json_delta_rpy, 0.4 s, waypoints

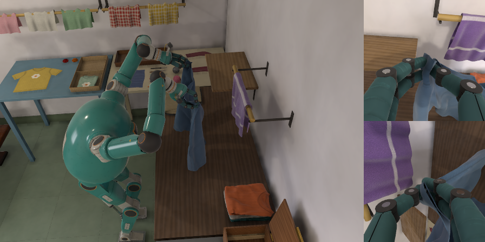R 510 -83 1257, 70 7 -71, -71 -10 -70, 0, tips 0 -6 146, 12 4 148, -12 6 147. L 482 165 1328, 92 0 -40, 1 -100 2, 1, tips 0 14 145, 12 -4 146, -12 -4 146. Base. Camera 447 -1220 2170, 0 74 -67, 100 -4 -5

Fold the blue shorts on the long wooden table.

{"right": {"position": {"x": -23.1, "y": -15.7, "z": 47.3}, "rotation": {"roll": 1.4, "pitch": -7.8, "yaw": -4.4}, "thumb": {"thumb_x": 0.0, "thumb_y": 24.0, "thumb_z": -14.1}, "index": {"index_x": 0.0, "index_y": -20.2, "index_z": -10.5}, "middle": {"middle_x": 0.0, "middle_y": -18.7, "middle_z": -9.6}}, "left": {"position": {"x": -4.8, "y": 8.7, "z": -3.1}, "rotation": {"roll": 0.8, "pitch": 0.9, "yaw": 0.0}, "grip": 0.00, "thumb": {"thumb_x": 0.0, "thumb_y": -20.5, "thumb_z": -9.8}, "index": {"index_x": 0.0, "index_y": 15.5, "index_z": -8.3}, "middle": {"middle_x": 0.0, "middle_y": 16.1, "middle_z": -8.5}}, "base": {"forward": 0.0, "left": -0.2, "turn_left": 0.0}}
